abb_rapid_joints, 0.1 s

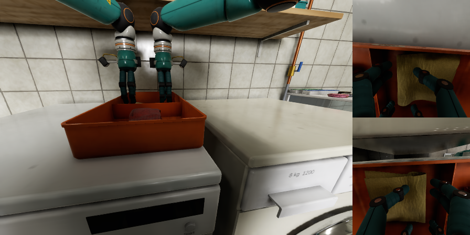R joints 117 31 -78 50 96 -91 -135, 636 -49 56, 0 0 -100, -100 0 0, 43, tips 0 -13 146, 12 47 147, -12 47 147. L joints 124 36 -96 55 -68 82 43, 635 67 57, 0 -1 -100, 100 0 0, 43, tips 0 12 145, 12 -48 146, -12 -48 146. Torso joints 398. Base. Head -10 18. Camera 190 -16 119, 94 -16 -31, -17 -99 0
T_ROB_R: MoveAbsJ [117.4,31.2,-78.4,50.5,96.1,-91.2,-135.0], vmax, fine, tool0;
T_ROB_R: g_MoveTo 42.5;
T_ROB_R: Set_thumb [0.0,-12.5,145.7];
T_ROB_R: Set_index [11.5,47.1,146.9];
T_ROB_R: Set_middle [-11.5,47.1,146.7];
T_ROB_L: MoveAbsJ [124.3,35.5,-96.4,54.6,-67.8,82.2,42.8], vmax, fine, tool0;
T_ROB_L: g_MoveTo 42.9;
T_ROB_L: Set_thumb [0.0,12.4,145.3];
T_ROB_L: Set_index [11.5,-47.5,146.4];
T_ROB_L: Set_middle [-11.5,-47.7,146.2];
Set_torso [398.5];
Set_base [0.0,0.0,0.0];
Set_head [-9.9,17.9];

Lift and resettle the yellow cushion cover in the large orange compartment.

T_ROB_R: MoveAbsJ [117.1,31.1,-78.4,50.6,95.9,-90.9,-135.0], vmax, fine, tool0;
T_ROB_R: g_MoveTo 42.8;
T_ROB_R: Set_thumb [0.0,-12.8,145.6];
T_ROB_R: Set_index [11.5,47.5,146.9];
T_ROB_R: Set_middle [-11.5,47.1,146.6];
T_ROB_L: MoveAbsJ [124.0,35.4,-96.5,54.8,-68.1,81.8,43.0], vmax, fine, tool0;
T_ROB_L: Set_thumb [0.0,12.9,145.4];
T_ROB_L: Set_index [11.5,-47.8,146.4];
T_ROB_L: Set_middle [-11.5,-48.0,146.2];
Set_base [-0.1,0.2,0.0];
